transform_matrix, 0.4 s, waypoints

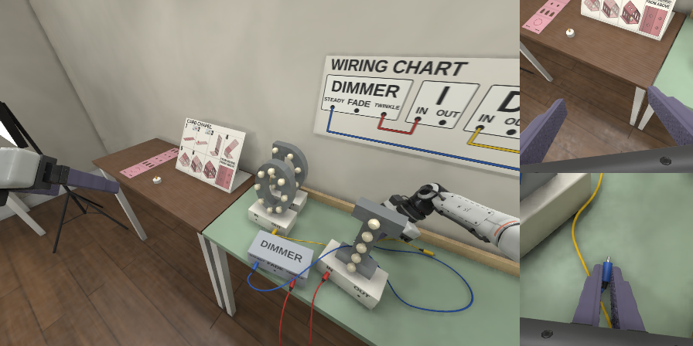R 578 -349 19, 4 51 -86, 100 -8 0, 12. L 441 380 349, 67 6 -74, 9 -100 0, 111. Base. Head 2 34. Camera 159 3 587, 83 3 -56, 3 -100 0
right matrix: 0.070 0.997 0.039 0.578 0.857 -0.080 0.508 -0.349 0.510 -0.002 -0.860 0.019; gripper: 0.012
left matrix: 0.738 0.089 0.669 0.441 0.066 -0.996 0.059 0.380 0.672 0.000 -0.741 0.349; gripper: 0.111
base: 0.000 0.000 0.000
head: 0.034 0.595

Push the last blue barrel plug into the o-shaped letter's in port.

right matrix: 0.420 0.891 0.175 0.571 0.779 -0.452 0.435 -0.282 0.466 -0.047 -0.883 0.156; gripper: 0.000
left matrix: 0.737 0.089 0.670 0.441 0.066 -0.996 0.059 0.380 0.672 0.000 -0.740 0.349
